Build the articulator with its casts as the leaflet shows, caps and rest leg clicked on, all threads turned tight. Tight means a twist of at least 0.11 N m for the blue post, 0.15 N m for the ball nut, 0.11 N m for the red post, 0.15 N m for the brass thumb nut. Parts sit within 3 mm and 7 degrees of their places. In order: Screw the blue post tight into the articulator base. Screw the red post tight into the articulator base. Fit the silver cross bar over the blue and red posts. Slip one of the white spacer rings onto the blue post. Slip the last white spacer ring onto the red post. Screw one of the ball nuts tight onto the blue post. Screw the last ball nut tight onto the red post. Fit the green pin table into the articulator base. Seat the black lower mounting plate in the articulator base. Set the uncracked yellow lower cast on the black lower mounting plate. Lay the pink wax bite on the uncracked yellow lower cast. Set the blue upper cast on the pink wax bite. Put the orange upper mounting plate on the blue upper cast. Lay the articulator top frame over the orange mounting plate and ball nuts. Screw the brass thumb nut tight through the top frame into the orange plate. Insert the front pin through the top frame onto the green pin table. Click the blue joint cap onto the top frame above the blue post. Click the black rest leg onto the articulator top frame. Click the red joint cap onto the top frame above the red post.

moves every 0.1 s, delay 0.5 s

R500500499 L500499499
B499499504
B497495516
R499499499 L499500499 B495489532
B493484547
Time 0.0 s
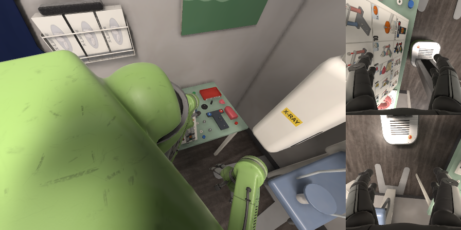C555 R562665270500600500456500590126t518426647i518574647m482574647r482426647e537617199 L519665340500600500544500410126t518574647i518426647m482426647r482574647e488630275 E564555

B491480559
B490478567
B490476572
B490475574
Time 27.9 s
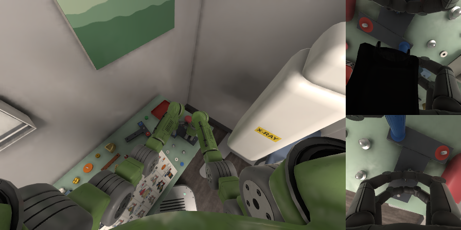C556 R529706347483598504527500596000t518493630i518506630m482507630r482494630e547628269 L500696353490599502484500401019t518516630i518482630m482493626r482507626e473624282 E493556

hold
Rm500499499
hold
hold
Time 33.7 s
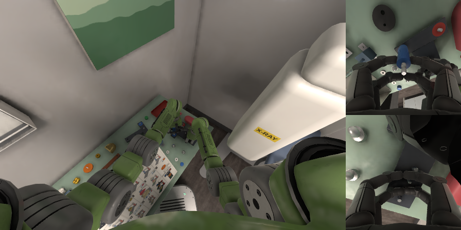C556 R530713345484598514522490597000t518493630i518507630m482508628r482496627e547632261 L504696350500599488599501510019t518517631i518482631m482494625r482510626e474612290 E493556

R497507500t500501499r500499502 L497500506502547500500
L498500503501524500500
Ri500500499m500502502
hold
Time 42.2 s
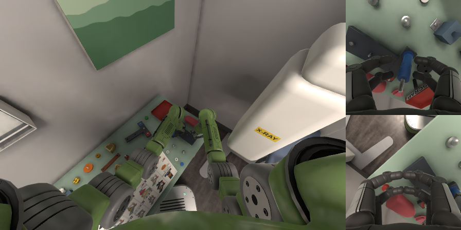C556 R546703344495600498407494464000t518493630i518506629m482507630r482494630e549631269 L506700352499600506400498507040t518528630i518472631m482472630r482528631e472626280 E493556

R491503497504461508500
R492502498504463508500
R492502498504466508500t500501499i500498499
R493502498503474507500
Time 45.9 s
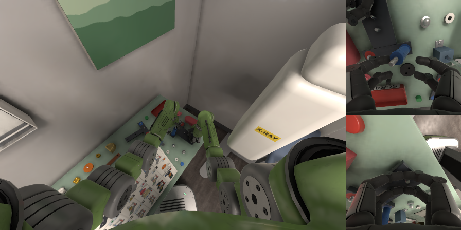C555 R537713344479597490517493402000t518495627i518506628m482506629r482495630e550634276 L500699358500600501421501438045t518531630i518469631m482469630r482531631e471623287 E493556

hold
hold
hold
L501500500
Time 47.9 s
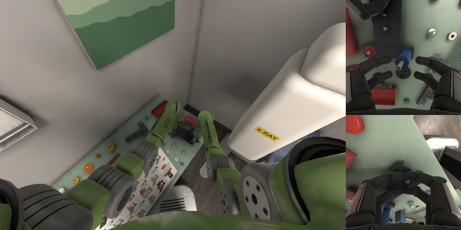C555 R537713344479597490517493402000t518495627i518506628m482506629r482495630e550634276 L503699356500600500439500421046t518531630i518469631m482469630r482531631e473623287 E493556

L499500502t500487500i500511500m500511500r500489500
Lt500488500i500512500m500512500r500488500
Lt500492500i500512500m500512500r500488500
Lt500495500i500505500m500505500r500495500
Lt500508500i500500499m500505500r500495500
Lt500505499i500505497m500502499r500498499
Lt500500497i500509495m500506496r500493496
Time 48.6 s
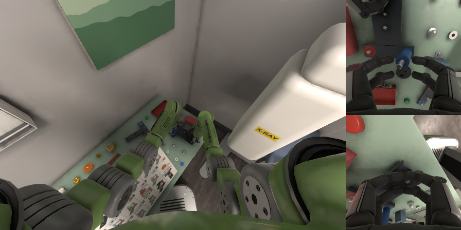C555 R537713344479597490517493402000t518495627i518506628m482506629r482495630e550634276 L502699357500600501439500421025t518519630i518478631m482478631r482522631e472622287 E493556

L500500500t500491496i500516493m500512493r500488493
Lt500491496m500512494r500488494
L498499500t500490497i500513495m500509497
L497499499r500495499
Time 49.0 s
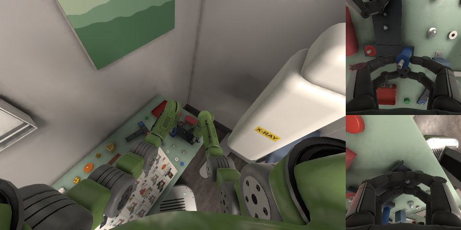C555 R537713344479597490517493402000t518495627i518506628m482506629r482495630e550634276 L502699357500600500439500421026t518523631i518481631m482485630r482515631e472622287 E493556

L496499499t500490496
L495499499
L494499499
L495499499
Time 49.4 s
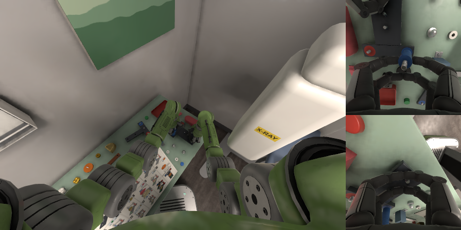C555 R537713344479597490517493402000t518495627i518506628m482506629r482495630e550634276 L502699357500600500439500421020t518522630i518486629m482493626r482506626e472623287 E493556

L497499499
Lt500492495i500511495m500503499r500497498
Li500510495r500497499
L497500500m500502499r500498499
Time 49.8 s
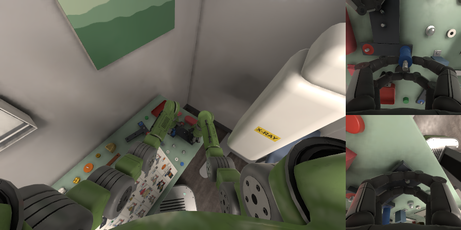C555 R538713344479597490517493402000t518495627i518506628m482506629r482495630e550634276 L500699356500600501439501421019t518521631i518486630m482493627r482506627e471624286 E493556

Lt500493496i500509496
Lm500501499r500499499
Lm500501500
hold
Lm500502499r500498499
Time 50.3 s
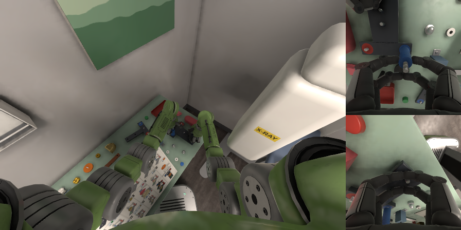C555 R537713344478597490517494402000t518495627i518506628m482506629r482495630e549634275 L499699356500600501439501421019t518521631i518485630m482493627r482506627e470624285 E493556

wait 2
L499500499
L500501499
L500502500
hold
L499502499t500492496i500510496m500503499r500497499
Lt500491495i500512495m500504498r500496498
Lr500495498
L499502499500500500500
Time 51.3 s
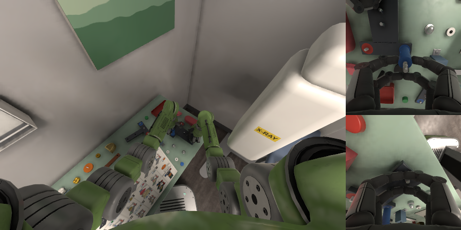C555 R537713344478597490517494402000t518495627i518506628m482506629r482495630e550634276 L499699356500600501439501421019t518521631i518485630m482493627r482506627e471624285 E493556

Lr500496498
Li500511496
Lt500492496m500503498r500497498
L501502501500512501500i500510496
L503500503500534501500
L506499503500550500500
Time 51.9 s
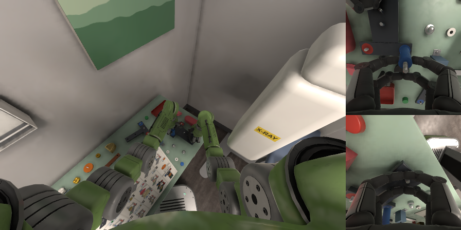C555 R537713344478597490517494402000t518495627i518506628m482506629r482495630e550634276 L499699356501600501439501421019t519521631i518485630m482493627r482506627e470624285 E493556

L507500502500556500500
L508500501500557500500t500493496m500502499r500498499
L508500499500557501500i500510496
L507500498501557500500
L507500496501557500500i500509497r500499499
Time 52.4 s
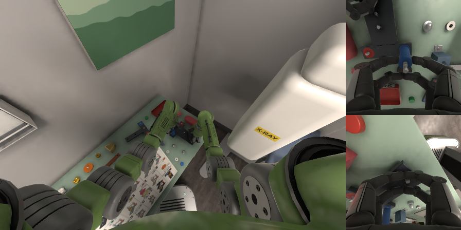C555 R537713344478597490517494402000t518495627i518506628m482506629r482495630e550634276 L501699357500600501418501443019t519520631i518485630m482493627r482506627e472623287 E493556

L506500495500557500500t500494496m500501499
L505500494500557501500
L503500493500557501500i500510496m500502499r500498499
L502500492500556500500t500493496i500511496r500497499
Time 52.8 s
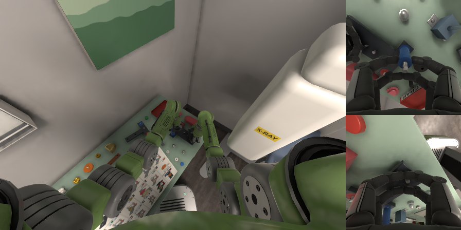C555 R537713344478597490517494402000t518495627i518506628m482506629r482495630e550634276 L504699357501600500402501521019t519520631i518485630m482493627r482506627e473621288 E493556

L500500491500556500500t500492495i500512495m500504498r500496498
L499500491501557500500
L497500492501557500500i500511495m500503498r500497498
L496500493500557500500t499492496i500510496m500503499
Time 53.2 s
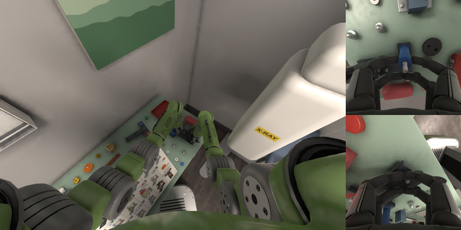C555 R537713344478597490517494402000t518495627i518506628m482506629r482495630e550634276 L507699355501600500449500586020t519520631i518485630m482493627r482506627e474621286 E493556

L494500494500556500500
L493500495500556500500
L493500496500556500500
L492500497500557500500
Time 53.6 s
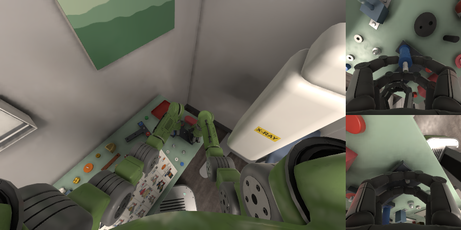C555 R537713344478597490517494402000t518495627i518506628m482506629r482495630e550634276 L507699351500600500527500596019t519521631i518485630m482493627r482506627e473622283 E493556

L492500499500557500500t500493496m500502499r500498499
L492500501500556500500i500509497
L492500502500556500500r500499499
L493500504500556500500e498492503
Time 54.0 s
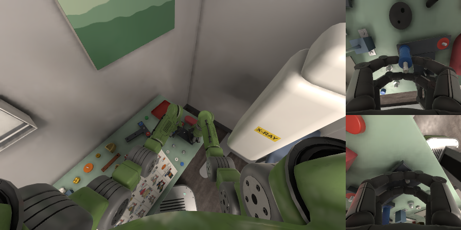C555 R537713344478597490517494402000t518495627i518506628m482506629r482495630e550634276 L504699349500600500589500546019t518521631i518485630m482493627r482506627e471622281 E493556

L494500505500557500500m500501499e499491505
L495500506500557500500e500492506
L497500505500544500500m500502499r500498499
L498500503500522500500i500510496
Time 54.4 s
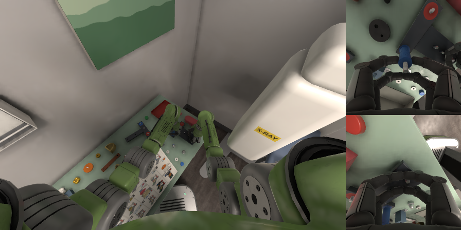C555 R538713344479597490517494402000t518495627i518506628m482506629r482495630e550634276 L501699349500600500595500467020t518521631i518485630m482493627r482506627e470621280 E493556

Lt501492495m500503498r500497498
hold
Li500510496
L500500499t500496498i500505498m500501499r500498499
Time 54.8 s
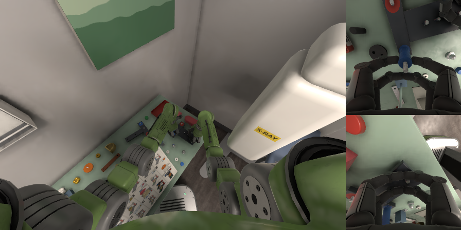C555 R537713344479597490517494402000t518495627i518506628m482506629r482495630e550634276 L498699352500600500542500409020t518521631i518485630m482493627r482506627e470618283 E493556

R499508495 L500502498500498500500t499500500i500501500m500500501r500500501
R499509495 L501502496500485499500t499501500i500499500m500499500r500501500
L502502493500464499500t500502500i500499500m500498500r500502500
R499510495 L504501492500450500500t500502500i500498500m500498500r500503500
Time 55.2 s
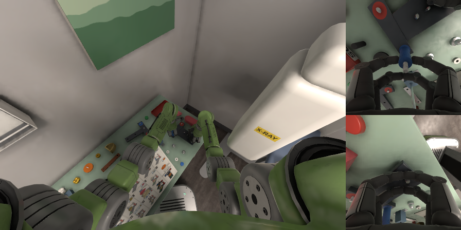C555 R537713344478597490517494402000t518495627i518506628m482506629r482495630e550634276 L498699352500600500532500405019t519521631i518485630m482493627r482506627e470618283 E493556

L506501493500445500500t500503500i500498500m500497500r500503500
L508500495500444500500t500504500i500493500m500488502r500512502
R500510495 L509500498500444499500t500501500m500488503r500512503
L509499500500444499500t500498500i500496500m500490503
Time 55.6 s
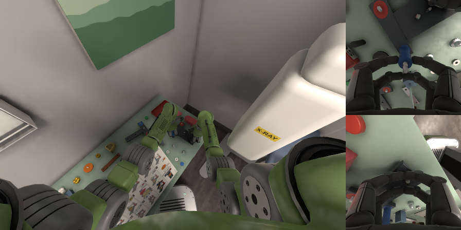C555 R537713344479597490517494402000t518495627i518506628m482506629r482495630e550634276 L498699352500600501546500411022t518522631i518484631m482492627r482507627e469619281 E493556

L509500500500444500500i500499500r500506502
L509500502500445500500m500497501
L508500504500445500500r500502500
L507499505500444499500
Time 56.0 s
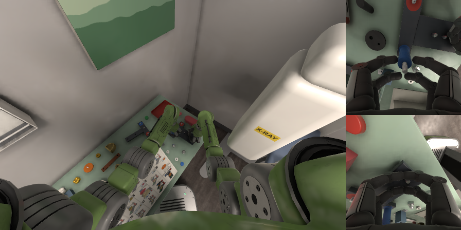C555 R538713345479597490517494402000t518496627i518506628m482506629r482495630e550634276 L501700349500600501595500470031t518526631i518479631m482485628r482514628e470622280 E493556

R499510494 L506500506500444499500
L504500507500444500500
L503500508500444500500
L501500508500444500500
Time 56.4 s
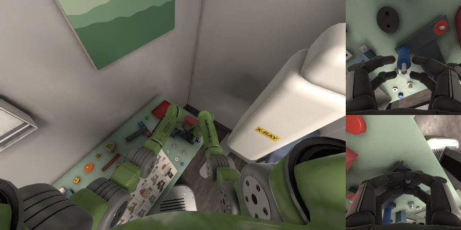C555 R538713345479597490517494402000t518496627i518506628m482506629r482495630e550634276 L505700350500600500588500548031t518523631i518477631m482478631r482522631e472622282 E493556

L499500508500444499500
L497499508500445499500
L496499508500445500500
L495500507500444500500
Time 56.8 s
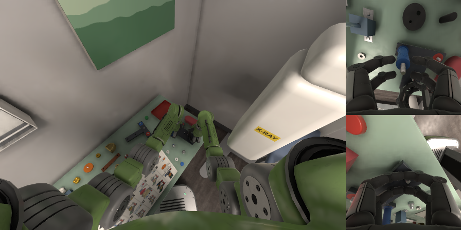C555 R538713345479597490517494402000t518496627i518506628m482506629r482495630e550634276 L507700352500600500526500597030t518523631i518477631m482478631r482523630e474621285 E493556

L493500505500444500500
L492500504500444500500
L492500502500444500500
L492500500500444500500
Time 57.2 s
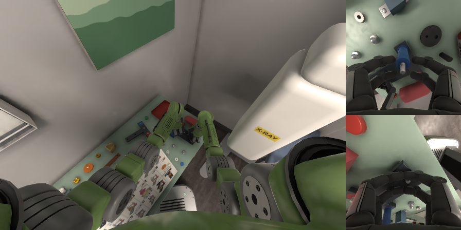C555 R538713345479597490517494402000t518496627i518506628m482506629r482495630e550634276 L506700355500600500448500586030t518523631i518477631m482478631r482523630e474620288 E493556

L492500498500445500500
L492500497500445499500
L493500496500444499500
L495500496500456500500
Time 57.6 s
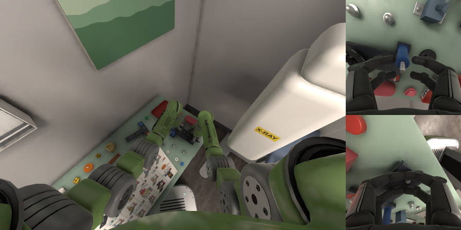C555 R538713345479597490517494402000t518496627i518506628m482506629r482495630e550634276 L503700358500600500402500521030t518523631i518477631m482478631r482523630e473621288 E493556

L497500498500478500500
L499500500500494500500
L500500500
hold
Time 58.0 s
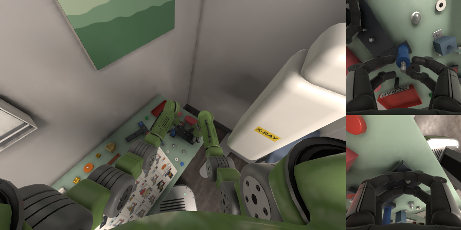C555 R538713345479597490517494402000t518496627i518506628m482506629r482495630e550634276 L500700357500600500417501444030t518523631i518477631m482478631r482523630e471624286 E493556

L500500500500501500500t500494500i500505500m500505500r500495500
L500500501500503501500
L500501501500504501500i500505500m500505500r500495500
L501501500500504500500t500502500i500505500m500505500r500495500
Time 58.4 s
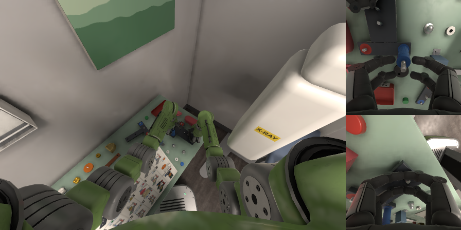C555 R538713345479597490517494402000t518496627i518506628m482506629r482495630e550634276 L499699356500600500438501422030t518523631i518477631m482478631r482523630e470624286 E493556

L501500500500504500500t500501499i500503499m500502499r500498499
L500500500500504500500t500497497i500507496m500506496r500494497
L502501501500516500500t500493496i500511493m500509494r500491494
L505500503500537500500t500493496i500512493m500509495r500491495
